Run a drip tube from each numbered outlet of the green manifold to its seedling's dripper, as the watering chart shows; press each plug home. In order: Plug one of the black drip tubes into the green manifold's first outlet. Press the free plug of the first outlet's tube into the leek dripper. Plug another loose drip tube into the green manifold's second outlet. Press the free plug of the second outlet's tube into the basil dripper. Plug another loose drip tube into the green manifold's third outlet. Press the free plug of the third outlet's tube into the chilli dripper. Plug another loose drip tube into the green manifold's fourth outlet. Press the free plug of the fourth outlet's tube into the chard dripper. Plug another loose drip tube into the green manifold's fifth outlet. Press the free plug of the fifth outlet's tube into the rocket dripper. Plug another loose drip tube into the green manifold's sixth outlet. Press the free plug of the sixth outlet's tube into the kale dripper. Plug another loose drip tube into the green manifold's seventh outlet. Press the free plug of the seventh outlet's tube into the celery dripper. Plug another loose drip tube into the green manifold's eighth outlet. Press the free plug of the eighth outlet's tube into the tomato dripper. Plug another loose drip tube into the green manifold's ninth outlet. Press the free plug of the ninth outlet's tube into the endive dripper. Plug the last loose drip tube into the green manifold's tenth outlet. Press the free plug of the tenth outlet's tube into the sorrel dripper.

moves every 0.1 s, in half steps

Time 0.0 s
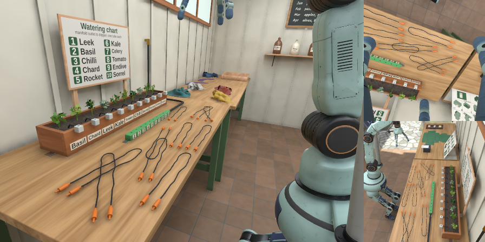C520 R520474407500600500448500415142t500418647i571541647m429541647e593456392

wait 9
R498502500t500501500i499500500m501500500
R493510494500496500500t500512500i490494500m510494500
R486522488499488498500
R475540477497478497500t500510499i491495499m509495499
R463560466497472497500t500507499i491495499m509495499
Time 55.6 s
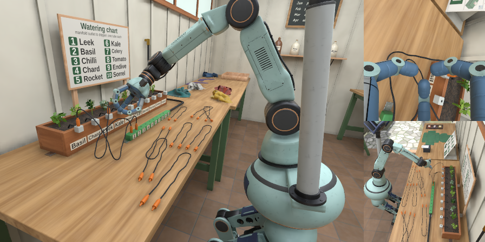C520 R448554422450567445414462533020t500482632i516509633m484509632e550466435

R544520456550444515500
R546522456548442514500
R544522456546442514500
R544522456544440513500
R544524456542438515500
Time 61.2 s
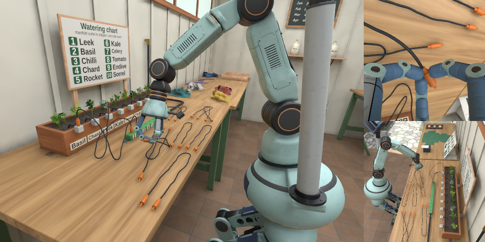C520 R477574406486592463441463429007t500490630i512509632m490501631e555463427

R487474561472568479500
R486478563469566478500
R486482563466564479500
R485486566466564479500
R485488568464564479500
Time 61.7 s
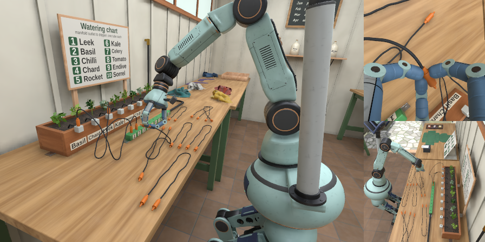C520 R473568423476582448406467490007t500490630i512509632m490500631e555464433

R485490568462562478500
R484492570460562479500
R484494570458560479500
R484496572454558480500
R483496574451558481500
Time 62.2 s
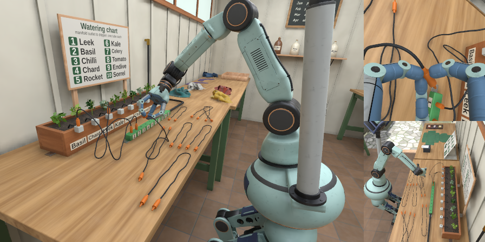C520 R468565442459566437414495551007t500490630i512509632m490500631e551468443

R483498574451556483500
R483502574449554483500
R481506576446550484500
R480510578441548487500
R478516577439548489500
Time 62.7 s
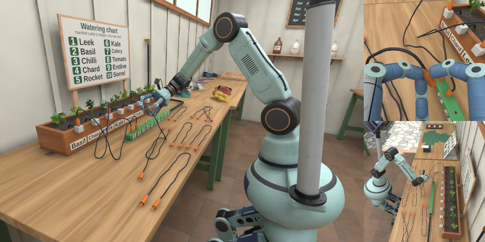C520 R462565462436542436450541576007t500490630i512509632m490500631e546478458

R477524575436544490500
R475536572436540492500
R476552562442532493500
R478560548452524494500
R483552527468514496500
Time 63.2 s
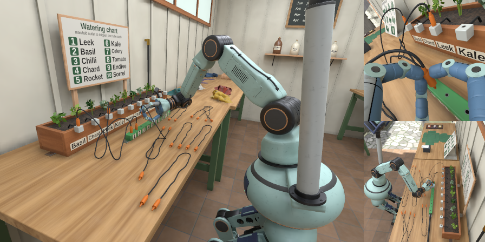C520 R456575481419515444478581554007t500490630i512509632m490500631e539496473

R490538508484506498500
R496520499t500504498i489491492m509501495
R499506498500502500500t500502498i491492493m508502496
hold
hold
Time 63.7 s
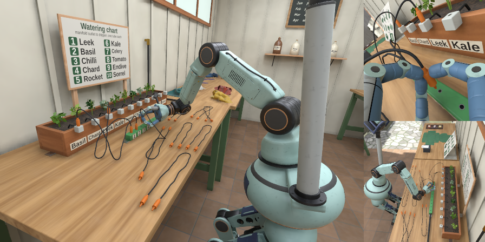C520 R454580482417511446480585548007t500490630i512508632m490500631e537501476

R498504501
R498510501499500498500
R496512501
R496512501499498498500
R496510499
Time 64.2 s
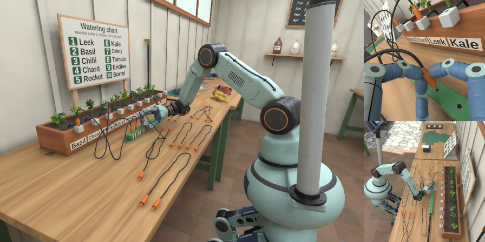C520 R454582482417512445481586548007t500490630i512508632m490500631e536503476

R499510498
R499508496
R497508495
R499510498
R501514502
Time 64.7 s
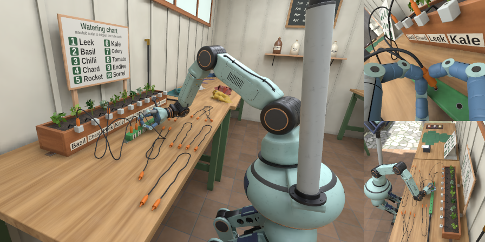C520 R453585481418512445481586547007t500490630i512508632m490500631e535505477

R501516502
R500522500t500504498i490493493
R500528500t500506497i488493492m509503495
R500530502t500508496i487493491m510503495
R498526501i486495491m510502494
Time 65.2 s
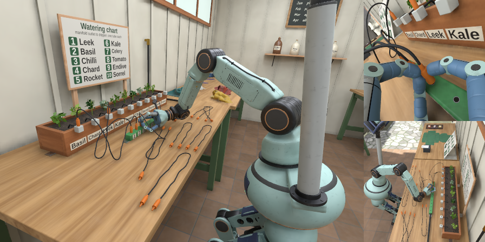C520 R454588481418512444480586547009t500486632i515504632m492497629e534508478

R498522501i485496491
hold
hold
R496510501t500507496i489497494m505500496
R498506500t500502499i496499498m502501499
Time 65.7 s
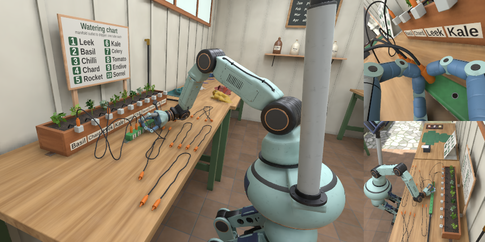C520 R454589481418512445481586547009t500486632i514504632m491496629e534508478

R500500502t500499500i501500500m499501500
R499496504t500497500i502501500m497502500
R502490507t500496500i503502500m496502500
R507486512
R517482515t500499500i501501500m497502500
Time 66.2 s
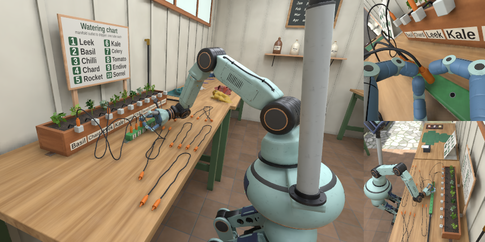C520 R455587483418512445481586547017t500482632i518506632m488498629e535506478

R528478520i499502500m496507502
R547472526508504500500m497509502
R560464534519504499500i498502500m498508502
R567446538539498500500m499505502
R565434537557490502500i499501500
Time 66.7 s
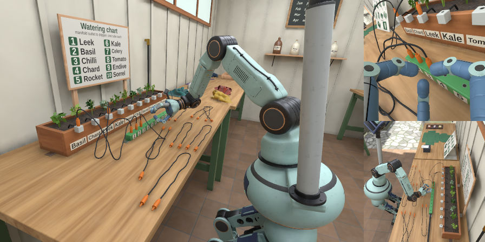C520 R470576492417523449481574565019t500482632i516508632m484507632e545494478

R548438514567478505500m500502501
R526448488569466505500
R510466461567458505500
R503478441563452504500
R502486428561446505500
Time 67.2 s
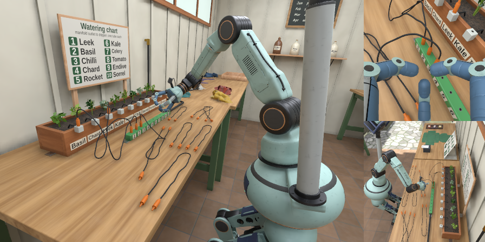C520 R475567483434552446450523584019t500482632i515509632m485509632e553477464

R499490423556444506500
R498496419552442507500
R497498415549440508500
R497500415547438510500
R496500417545436511500
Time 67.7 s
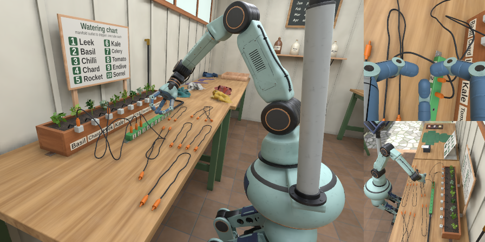C520 R476567461458574447412484545019t500482632i515509632m485509632e554469448

R496502417542436513500
R496502417538434514500
R495504414535432515500
R495506414535432517500
R497506415533430517500
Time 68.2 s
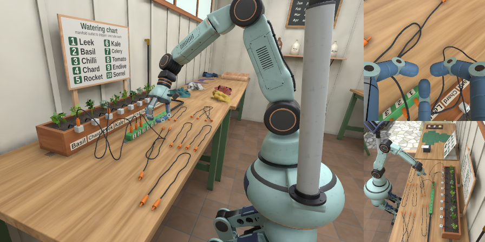C520 R475568438478587456409465477019t500482632i515509632m485509632e555465437

R498508417531430516500
R496510418529432518500
R496512418526430519500
R496514418524428519500
R495518420524428519500
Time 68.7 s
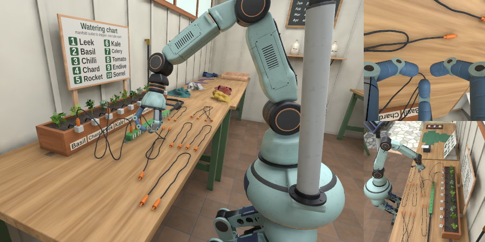C520 R474572416488594469452467419019t500482632i515509632m485509632e554463429

R497522423524428519500
R499526423523428516500
R499534423521428516500
R497542429519430513500
R497554439518436511500
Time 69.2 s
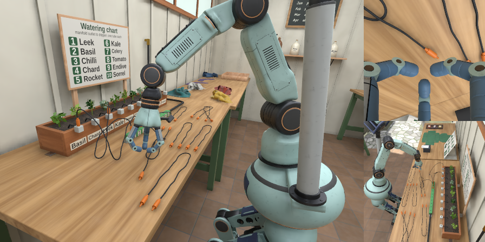C520 R474581396491598482519484403019t500482632i515509632m485509632e549466421

R498562452515444506500
R499552473512462503500
R499536489506482500500
R500518498502494499500
R500506498500498500500
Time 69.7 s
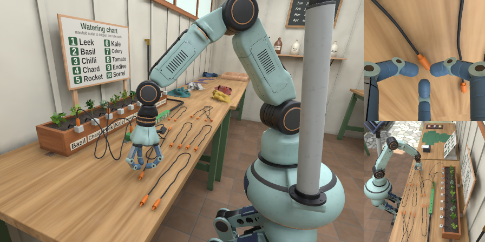C520 R474592391494599487542491410019t500482632i515509632m485509632e541471417

hold
hold
R497518503t500495500i504503500m496502500
R492536506
R493544504
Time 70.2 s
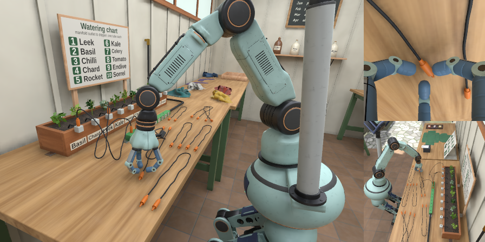C520 R473597391494599487542491410027t500478632i518511632m482510632e538473416

R494540500
R498524500
R500508500500498502500
Rt500499502
R500504500i501500501
Rt500504502i497497501m504498500
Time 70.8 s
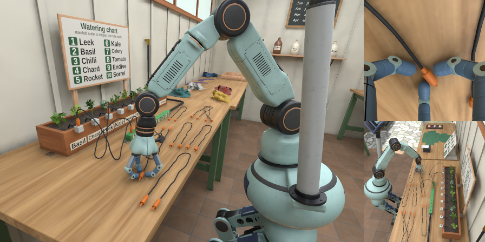C520 R472600391493599487543491410028t500478631i519512632m481511632e535475416

hold
Rt500504501i497497501m504498500
Rt500503501i496498500m504498500
Rt500503501i496498500m504498500
Rt500503501i496498500m504498500
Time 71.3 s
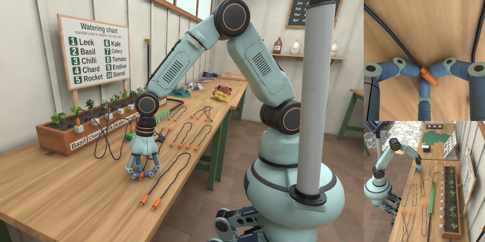C520 R472600392493599487543491410016t500484632i514508632m486508633e535475416

Rt500503501i501500501m499500500
Rt500501499i497498498m504498497
Rt500504497i492495495m509495494
Rt500507495i487493492m514493491
Ri487493492
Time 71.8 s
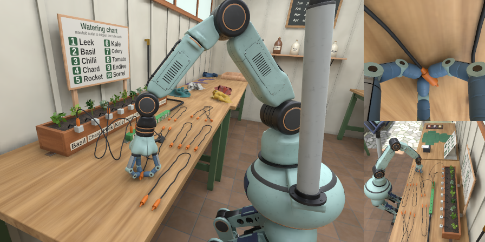C520 R472601391493599486543491410010t500488631i513507631m489504631e535475416

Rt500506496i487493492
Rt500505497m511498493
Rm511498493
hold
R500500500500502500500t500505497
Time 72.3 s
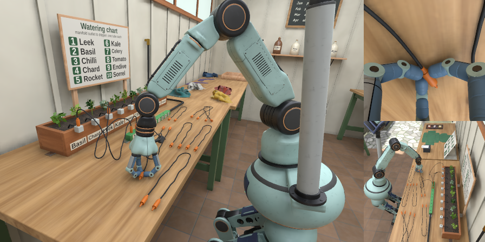C520 R472601391493599486543491410008t500489630i513507631m490501630e535475416

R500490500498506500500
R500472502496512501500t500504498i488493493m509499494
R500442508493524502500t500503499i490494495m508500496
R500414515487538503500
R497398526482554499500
